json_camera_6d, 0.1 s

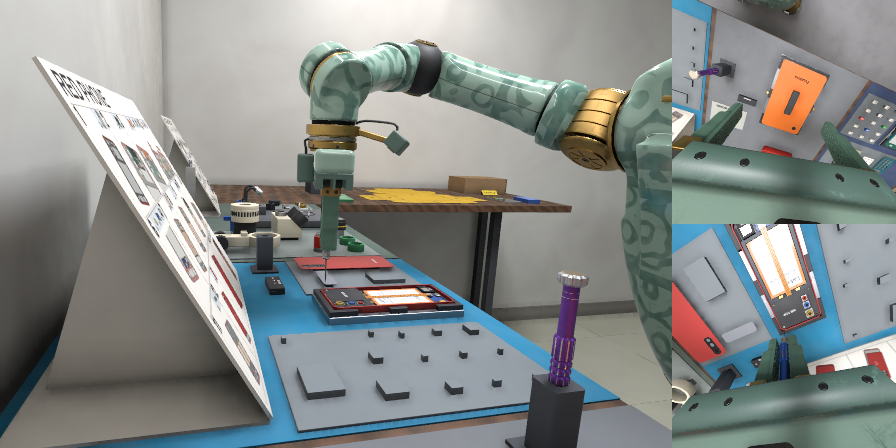R -10 21 638, -5 98 18, 9 18 -98, 13. L 232 -29 147, -4 98 18, 40 18 -90, 110. Base. Camera 221, 5 -98 -18
{"right": {"position": [-0.010, 0.021, 0.638], "rotation": [0.995, 0.029, 0.092, 0.086, 0.181, -0.980], "gripper": 0.013}, "left": {"position": [0.232, -0.029, 0.147], "rotation": [0.914, -0.032, 0.405, 0.404, 0.179, -0.897], "gripper": 0.110}, "base": [0.000, 0.000, 0.000]}

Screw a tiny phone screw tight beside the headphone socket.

{"right": {"position": [-0.011, 0.024, 0.640], "rotation": [0.995, 0.030, 0.093, 0.086, 0.181, -0.980], "gripper": 0.000}, "left": {"position": [0.232, -0.029, 0.147], "rotation": [0.914, -0.031, 0.405, 0.404, 0.179, -0.897], "gripper": 0.110}, "base": [0.000, 0.000, 0.000]}
